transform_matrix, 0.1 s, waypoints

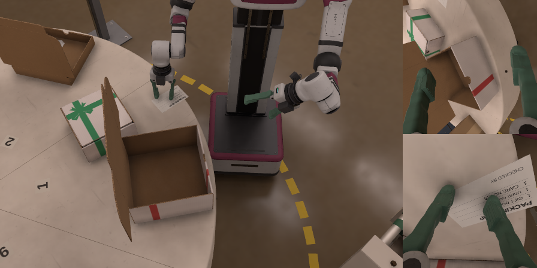R 229 -362 17, 19 -1 -98, 7 100 0, 41. L 436 -17 244, -15 -66 -73, -2 74 -67, 100. Camera 1183 -149 1272, -53 -4 -85, -6 100 -1
right matrix: -0.980 0.067 0.185 0.229 0.067 0.998 -0.011 -0.362 -0.186 0.002 -0.983 0.017; gripper: 0.041
left matrix: -0.989 -0.016 -0.147 0.436 0.086 0.744 -0.663 -0.017 0.120 -0.668 -0.734 0.244; gripper: 0.100

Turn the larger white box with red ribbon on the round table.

right matrix: -0.981 0.087 0.176 0.183 0.086 0.996 -0.015 -0.378 -0.177 0.000 -0.984 0.014
left matrix: -0.990 -0.028 -0.141 0.436 0.074 0.742 -0.667 -0.018 0.123 -0.670 -0.732 0.244
